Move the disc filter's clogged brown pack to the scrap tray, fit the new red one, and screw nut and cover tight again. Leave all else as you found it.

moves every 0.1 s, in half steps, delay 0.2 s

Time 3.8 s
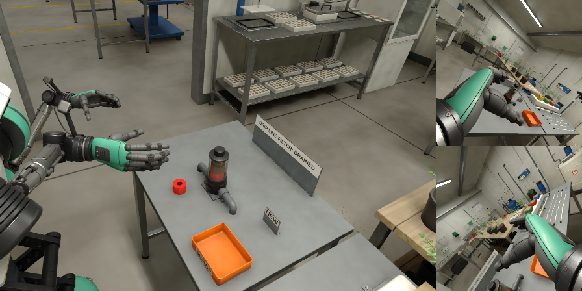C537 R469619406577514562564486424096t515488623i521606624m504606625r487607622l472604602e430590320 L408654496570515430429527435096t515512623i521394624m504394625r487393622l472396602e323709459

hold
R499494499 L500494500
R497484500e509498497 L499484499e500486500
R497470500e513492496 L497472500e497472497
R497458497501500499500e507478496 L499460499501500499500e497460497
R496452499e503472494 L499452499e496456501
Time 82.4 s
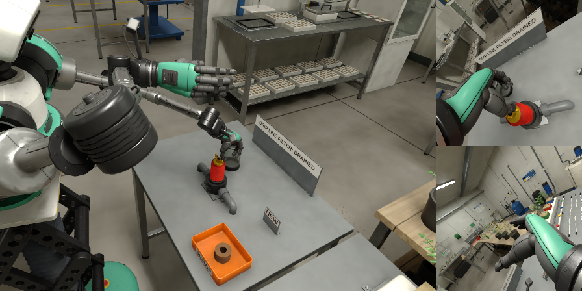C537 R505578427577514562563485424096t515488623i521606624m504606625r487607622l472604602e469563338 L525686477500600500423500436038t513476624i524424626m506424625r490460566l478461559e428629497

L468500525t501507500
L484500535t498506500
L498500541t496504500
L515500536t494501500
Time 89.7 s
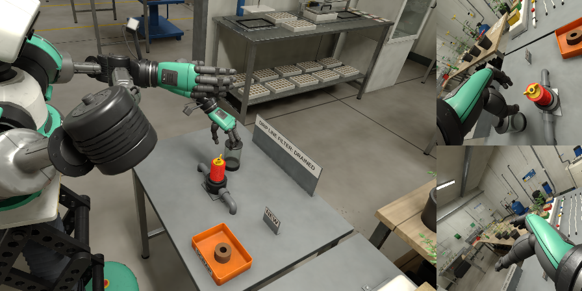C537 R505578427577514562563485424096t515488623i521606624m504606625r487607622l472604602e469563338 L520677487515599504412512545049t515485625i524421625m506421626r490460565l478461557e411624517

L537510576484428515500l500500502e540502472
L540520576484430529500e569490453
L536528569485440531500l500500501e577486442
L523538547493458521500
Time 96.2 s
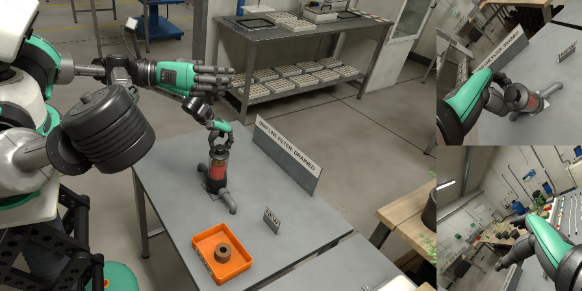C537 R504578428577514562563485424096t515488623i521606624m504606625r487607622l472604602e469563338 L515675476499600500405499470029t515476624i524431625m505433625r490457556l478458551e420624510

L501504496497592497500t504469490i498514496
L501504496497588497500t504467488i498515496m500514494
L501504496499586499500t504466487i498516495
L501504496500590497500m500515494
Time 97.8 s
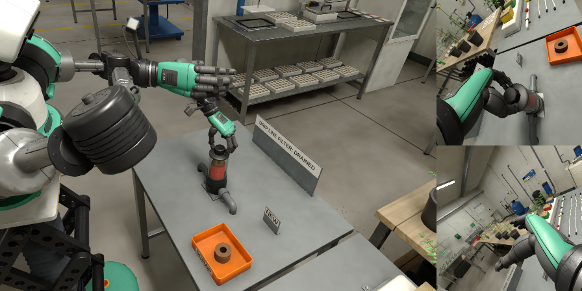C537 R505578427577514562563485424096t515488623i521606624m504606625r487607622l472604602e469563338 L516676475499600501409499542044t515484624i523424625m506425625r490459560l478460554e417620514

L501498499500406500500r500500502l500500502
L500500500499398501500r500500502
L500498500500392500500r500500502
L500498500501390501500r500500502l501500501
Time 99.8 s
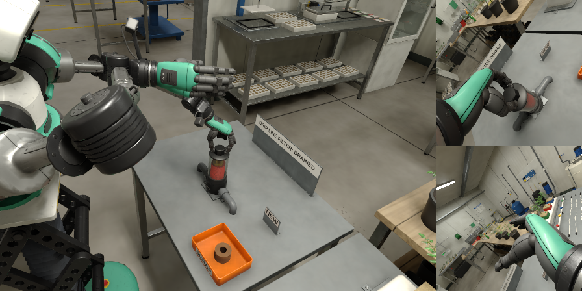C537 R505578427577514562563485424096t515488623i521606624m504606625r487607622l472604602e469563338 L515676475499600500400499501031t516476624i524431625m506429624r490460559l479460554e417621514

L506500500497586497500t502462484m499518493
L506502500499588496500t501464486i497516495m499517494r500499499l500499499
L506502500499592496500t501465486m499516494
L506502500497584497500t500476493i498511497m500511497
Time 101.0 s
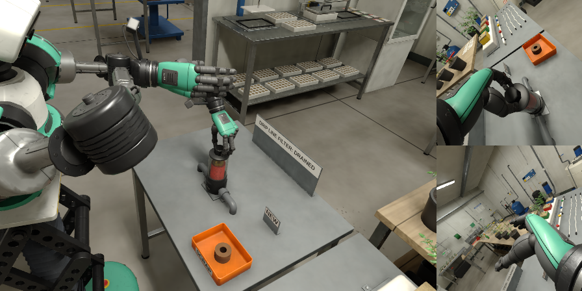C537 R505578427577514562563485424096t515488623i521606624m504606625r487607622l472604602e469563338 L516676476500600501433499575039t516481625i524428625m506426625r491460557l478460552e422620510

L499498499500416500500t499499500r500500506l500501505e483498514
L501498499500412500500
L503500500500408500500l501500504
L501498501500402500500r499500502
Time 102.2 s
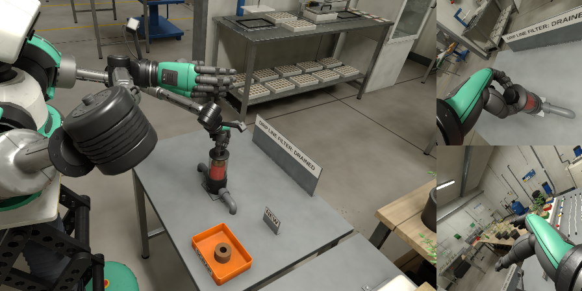C537 R505578427577514562563485424096t515488623i521606624m504606625r487607622l472604602e469563338 L517675475501600499471500404043t515483624i523424625m506425625r490460566l479461559e433623495

L497500500501512501500t501487497i499503499m500505498r500500498l500500499
L497502500500544500500t502471491i498510497m499512495r500500497l500500497e478492541
L500500500500582500500t503461484i498518494m499519492
L500500503500602500500t503463485i499517495r500500497l501500497
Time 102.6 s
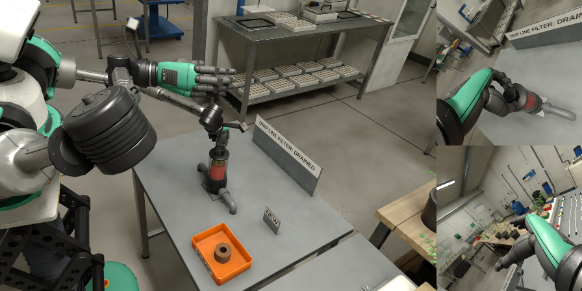C537 R505578427577514562563485424096t515488623i521606624m504606625r487607622l472604602e469563338 L516676475500600500467500406033t516477624i523429625m506428625r490460565l479461559e434624493

L500500503499608499500t503461484i499521494m500521492r500500497l501499498e439488575
L500500503499610499500i498520494l501499498
L503500503499608499500t502461483r500500497l500500498
L503500500499600499500t501460483l500500498e467482535
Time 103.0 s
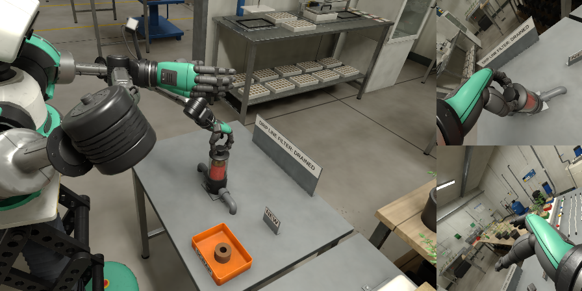C537 R505578427577514562563485424096t515488623i521606624m504606625r487607622l472604602e469563338 L516676475499600500412499453030t517476624i524431625m507429624r490460561l479460555e423621508

L501500501500592497500r500499497l500500498
L503500503499588496500e494488508
L504502501497584497500l500499498
L504502501499584499500i498519494m499519493r499499498
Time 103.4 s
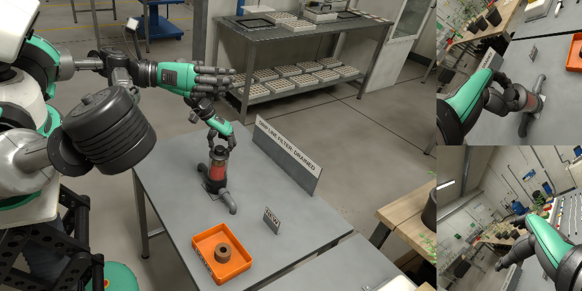C537 R505578427577514562563485424096t515488623i521606624m504606625r487607622l472604602e469563338 L515676475499600501403499524030t518476624i523431625m507430624r491459558l479460553e416618515

L504502501499588499500
L506502500497592497500
L506502500497572497500t499479494i499509498m500510497
L504502499t499500500i499500500m501500500r501500501
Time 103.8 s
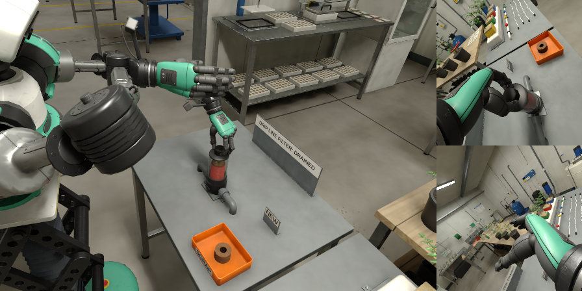C537 R504578427577514562563485424096t515488623i521606624m504606625r487607622l472604602e469563338 L515676476499600501436498577030t518476624i524431625m506430625r490458556l478459551e420619512

L504502499499506499500t499501500i500499500m500499500
Lt498501500i500498500m500498500
Lt498500500i500498500m500497500
Lt498501500i500497500m500497500
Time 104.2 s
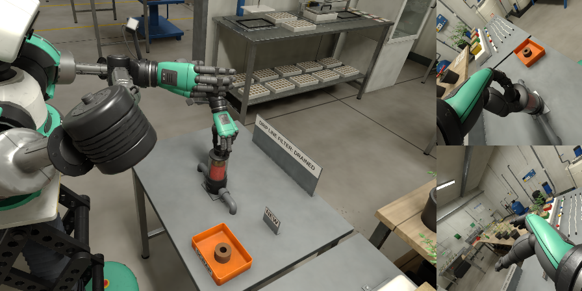C537 R505578427577514562563485424096t515488623i521606624m504606625r487607622l472604602e469563338 L516677475500600500455500589035t520479624i524430625m507430625r491458557l479459551e426620506

Lt497505500i500495500m500495500r499501502l500501503
Lt496505499i500497500m500497500r500503503
L500498500500492500500t497503500i500498500r499501506l501503504
L500498500500462500500t499500500r500500504l500501505
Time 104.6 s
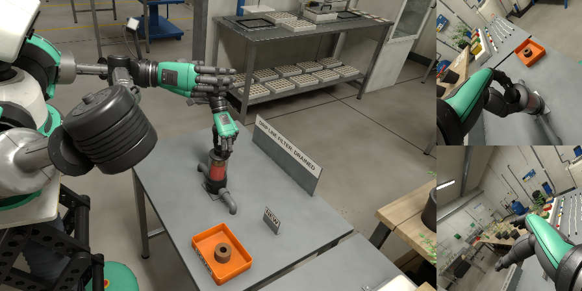C537 R505578427577514562563485424096t515488623i521606624m504606625r487607622l472604602e469563338 L516677475500600500455500589042t517482624i524425625m507425625r490459558l478459553e426620506

L499498501501428501500r500500503e455488549
L499496501499414501500i500499500m499499500r500500502
L497496500499414501500t500499500r500500502l501500502
L499498499499416501500
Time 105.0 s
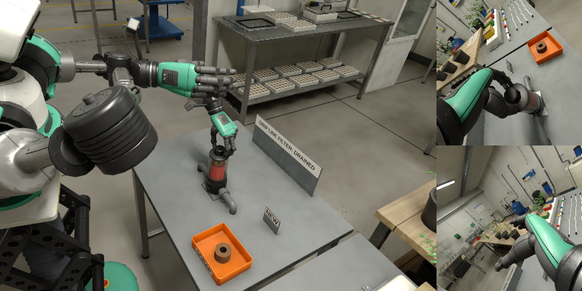C537 R505578427577514562563485424096t515488623i521606624m504606625r487607622l472604602e469563338 L516677476499600501426499567044t515484624i524424625m507424625r490460563l478461558e421619511

L500500497500416500500r500500502e494500506
L501498499500414500500
L503498500500408500500
L501498501501400501500
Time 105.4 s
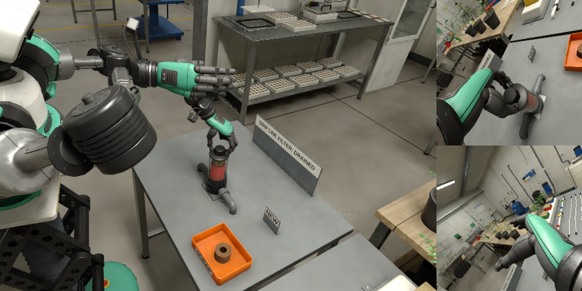C537 R505578427577514562563485424096t515488623i521606624m504606625r487607622l472604602e469563338 L516676475499600500401499512045t515483624i524424625m506423625r490460566l479461559e416617516

L500500500500392503500r500499500
L500500500500390503500e561508436
L500500500501390501500
L500500500503392503500
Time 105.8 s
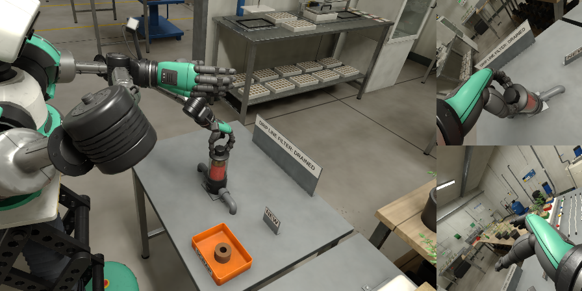C537 R505578427577514562563485424096t515488623i521606624m504606625r487607622l472604602e469563338 L516676475500600499419499441045t515483624i524424625m506423625r490460566l479461560e422620509

L497502497501412504500t500495500i500504500m500505500
Lt500489500i500510500m500510500
L497502500500492503500t500492500i500508500m500508500
L496502501500506500500t500493499i500502500m500503499r500500499l500500499
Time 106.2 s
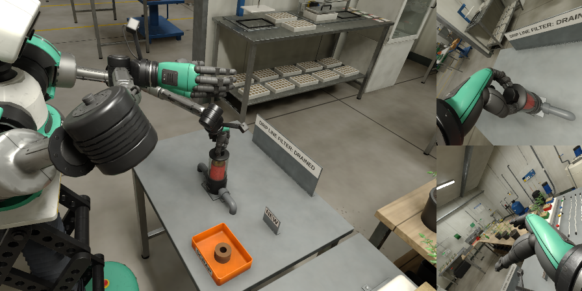C537 R505578427577514562563485424096t515488623i521606624m504606625r487607622l472604602e469563338 L516676475500600500474500403040t515481624i524426625m506426625r490460566l479461560e434622493

L497502500500526500500t502478493i499507498m500509496r500500497l500500498
L499502501500564500500t503463485i498515495m500516493l500500497e466492557
L500500503500594500500t503462483i498517494m500518492r500500497
L500500503500606500500t502461483i498520494m500521492r500500497l501499497
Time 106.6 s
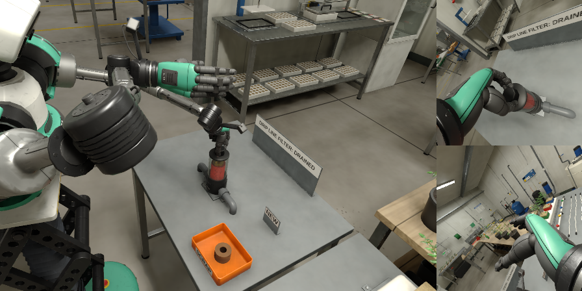C537 R505578427577514562563485424096t515488623i521606624m504606625r487607622l472604602e469563338 L516676475500600500461500408030t517475624i524430625m506429625r491460564l479461558e434622494

L501500504499610499500e442484570
L501500504499610499500i497519494r499500497l501499498
L503500503500606497500i497517494r499500497l500500498
L503502503500596497500t500463484i497516495m499519493l500500498e474480528
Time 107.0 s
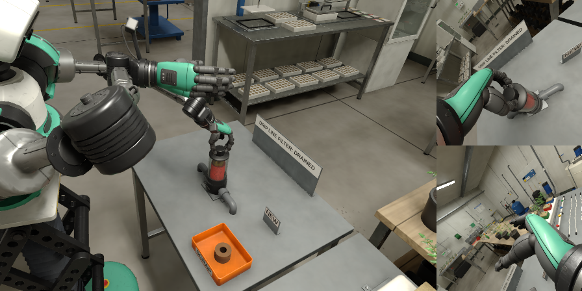C537 R504578427577514562563485424096t515488623i521606624m504606625r487607622l472604602e469563338 L515676475499600500407499462028t518474624i525433625m507430624r491460561l479460555e422619510

L503500503499590499500t500465486i497514496m499517494r500499497l500500498
L506500503497586497500t499467487i497513496l500499498
L506500503497582497500t499468488m499516494
L506500503499582496500t498469489i498513497m499515495r500499499l500499499
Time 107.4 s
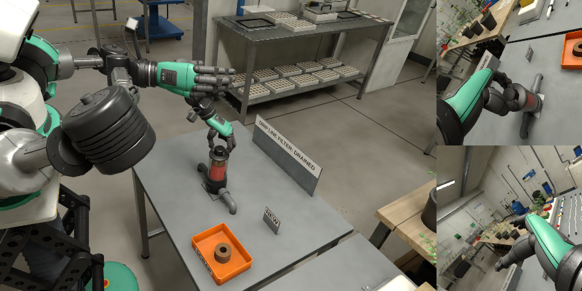C537 R505578427577514562563485424096t515488623i521606624m504606625r487607622l472604602e469563338 L515677475498600501405498531029t518475624i524432625m506430625r490459558l479460552e417616516

L507502502499588496500r500498499
L507502502497588497500t497475492i499510497m500512496r500499500
L507502499497556497500t498490498i500504499m501504499
Lt499500500i500499500m500499500r500501500
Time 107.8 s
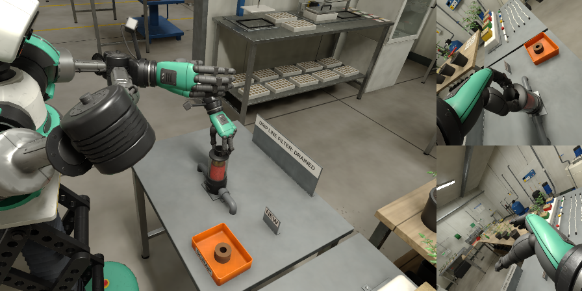C537 R504578427577514562563485424096t515488623i521606624m504606625r487607622l472604602e469563338 L515677475499600501441499581029t519475624i524432625m505430625r490458556l478459551e421619511

L507500499500500500500t499501500m500498500r500501500
L504500499500490500500i499498500m500497500
L503500500500462500500t498500500i499497500m500497500e475492529
L503498500500430500500t498503499i500494500m500495500r500500501l500501501
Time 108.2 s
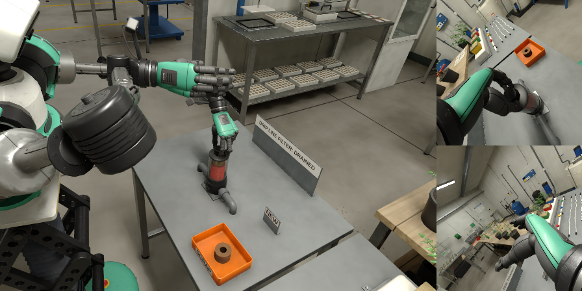C537 R505578427577514562563485424096t515488623i521606624m504606625r487607622l472604602e469563338 L516677475499600500453499588034t520479625i524431625m506429625r490459556l478459551e426619506

L501498501500416500500t497505499i500493500m500495500r500501504l500500503
L499498499499416499500t496505499i500496500m501497500l500501503
L500498497500418500500t497502500r500501507l501502506
L500500497499418501500t499499500
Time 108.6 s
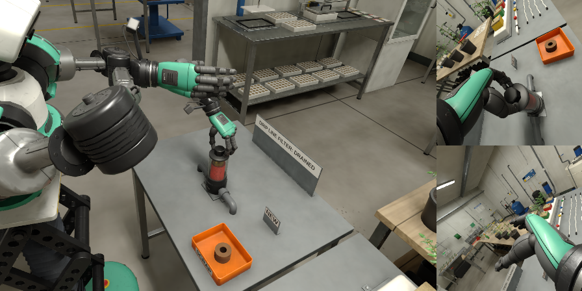C537 R505578427577514562563485424096t515488623i521606624m504606625r487607622l472604602e469563338 L516677476499600501417499555044t517483624i524424625m506424625r490459559l478459553e419617514

L501498499499414501500l501501504
L501498501500410500500r500500502
L501498501500402500500l500500501
L501500501501394501500
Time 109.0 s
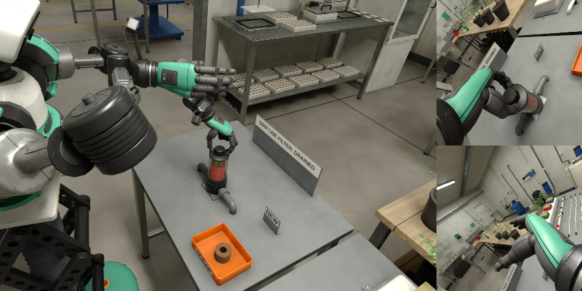C537 R505578427577514562563485424096t515488623i521606624m504606625r487607622l472604602e469563338 L516677475499600500400499497045t515483624i523424625m507423625r490460565l479461558e417615516

L500500500501390501500
L499500499500390503500
L499500499500390503500e562510415
L499500499501408504500t500496500i500504500m500504500
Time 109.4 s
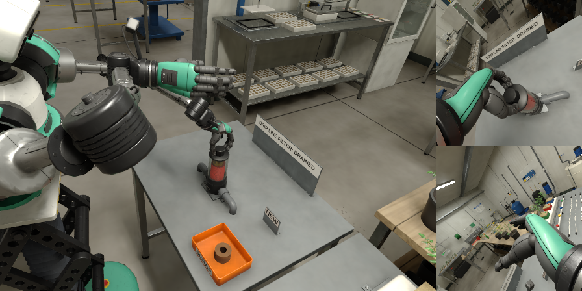C537 R505578427577514562563485424096t515488623i521606624m504606625r487607622l472604602e469563338 L516676475501600499431500428045t515483624i523424625m507423625r490460566l479461559e426618507

Lt500491500i500510500m500510500
L497502500t500489500i500511500m500511500
L496502501500504500500t500493499i500502499m500502499
L497502500500522500500t501480494i499506497m499508496r500499498l500499498
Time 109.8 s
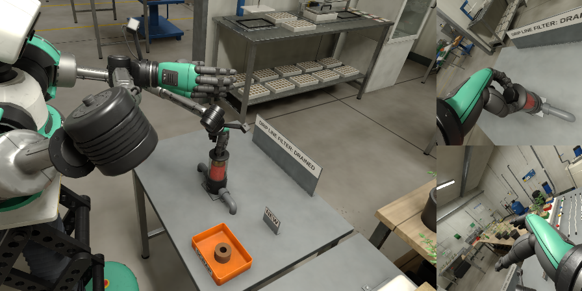C537 R505578427577514562563485424096t515488623i521606624m504606625r487607622l472604602e469563338 L516676475500600500475500403034t515478624i524430625m507429625r490460566l479461559e435620493

L499502499500562500500t503465487i498514495m499515493r500500497l501500497
L500500503500594500500t503463484i498518494m499519492l501500497e449488577
L499500504500606500500t502462484i498519495m500521492r500500497l501499498
L501500504499608499500r500500497l500500498
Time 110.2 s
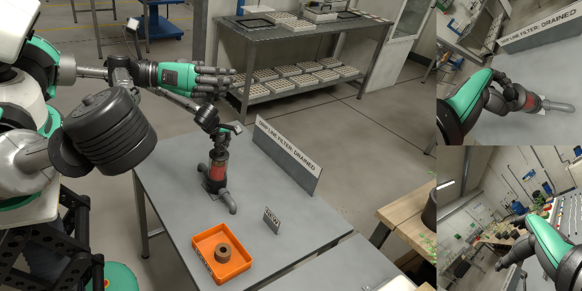C537 R505578427577514562563485424096t515488623i521606624m504606625r487607622l472604602e469563338 L516677475500600500446500416029t517474623i523432624m506429624r491460563l479461557e432620498

L501500504499610499500t502462483l500500498e445486558
L501502504500606497500t502461483r499500497l500500498
L503502503500596497500t501463484i498516495m499518493l500499498e473480529
L503502503499588499500t500465486i498515496m499517494r500499497l500499498
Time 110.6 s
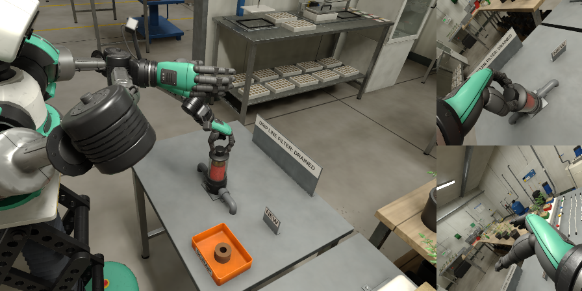C537 R505578427577514562563485424096t515488623i521606624m504606625r487607622l472604602e469563338 L515677475499600500402499479028t517475624i524433625m507430625r491460560l479461554e421617512

L504502504499582499500t500467487i498514496m499516494r500499498l500499498
L506502503499580496500t500469488i497513496m499515494
L506502503499580496500t499471489i498512496m499514495r500499499l500499499
L506502503499584499500i498511496
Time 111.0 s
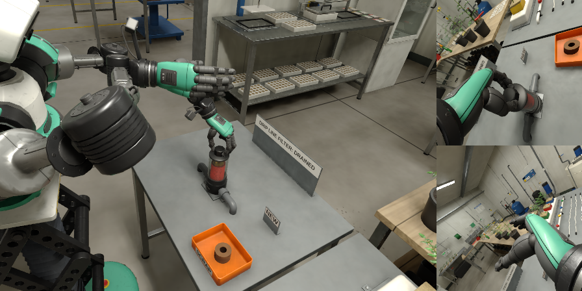C537 R504578427577514562563485424096t515488623i521606624m504606625r487607622l472604602e469563338 L515677475498600500409498542028t517475624i524433625m507431625r490459557l478459552e417615516

L507502502499590499500t498472490m500513495
L507502499497568497500t499486497i499505499m500506498
L507502499t499500500i500500501m500500501e520498478
L506502500499502499500t499501500i500499500m500499500r500501500
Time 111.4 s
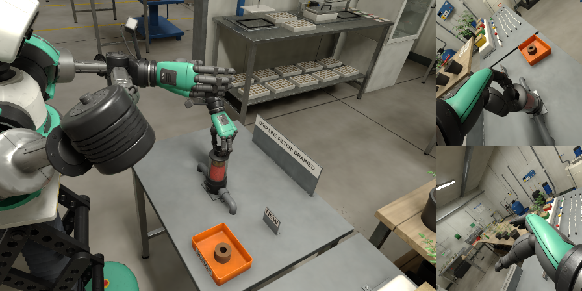C537 R504578427577514562563485424096t515488623i521606624m504606625r487607622l472604602e469563338 L515677475499600501450499586029t518476624i524433624m507431625r490459557l478459551e424618509

L506500500499494499500t499501500i500498500m500498500
L506500500500472500500t498501500i500498500m500497500
L503500500500440500500t498501500i500497500m500496500
L501498501500422500500t497504499i500494500m500494500r500500503l501502502
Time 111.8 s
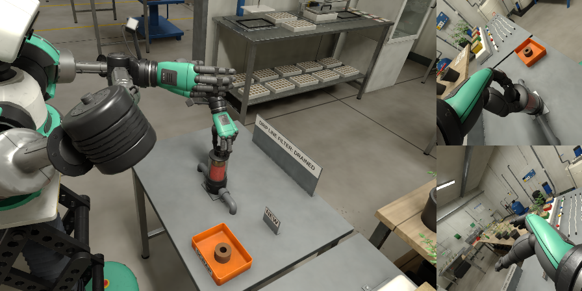C537 R505578427577514562563485424096t515488623i521606624m504606625r487607622l472604602e469563338 L516677475499600500451500587035t519480624i524431625m506429625r490459557l478459551e426618507

L499498499500420500500t497504500i499494500m500497500r500501504l501503503e468472536
L499498499500422500500t497503500m500498500r500500507l500502505
L499500499499420501500t498500500e488490511
L500498500499416501500t500499500r500500503l500500503
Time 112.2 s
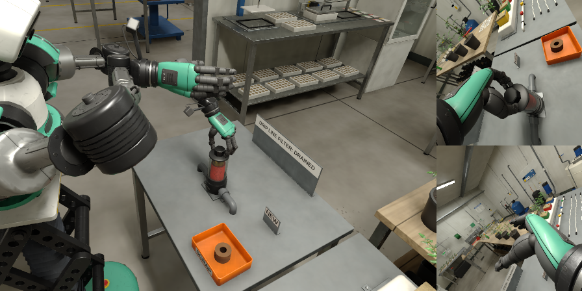C537 R505578428577514562563485424096t515488623i521606624m504606625r487607622l472604602e469563338 L516677476500600501412499548044t516484624i524425625m506424625r491460560l479461554e419615515

L501498499500414500500r500500502
L503498500500406500500r500500502l501500502
L501498501500396500500
L501500501501392501500l500500502e553510446
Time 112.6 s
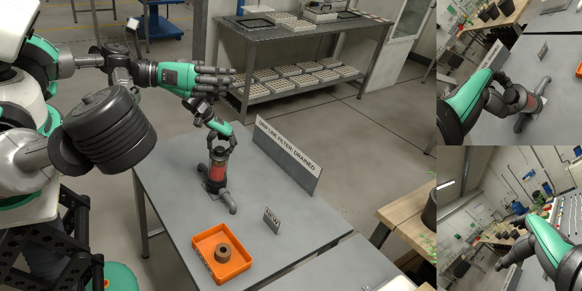C537 R505578427577514562563485424096t515488623i521606624m504606625r487607622l472604602e469563338 L516677475499600500401499489045t515483624i523424625m506424625r491460565l479461557e418614515

L500500500500390503500
L499500499500390503500
L497502500501394504500t500498500i500501500m500501500
L496502499501430504500t500493500i500507500m500507500e541504436
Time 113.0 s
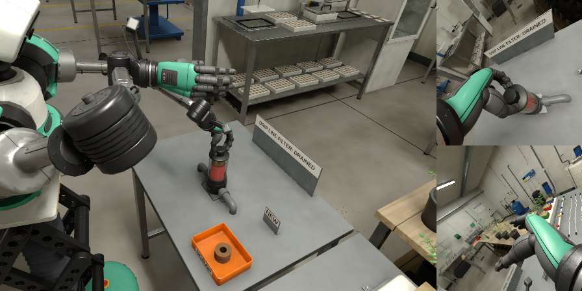C537 R505578427577514562563485424096t515488623i521606624m504606625r487607622l472604602e469563338 L516676475501600499439500421045t515483624i523424625m506424625r491460566l479461559e428617505

Lt500488500i500511500m500512500
Lt500489500i500511500m500512500
L497500500t500498500i500501500m500502499
Lt501481495i499507498m499508496r499500498l500499498
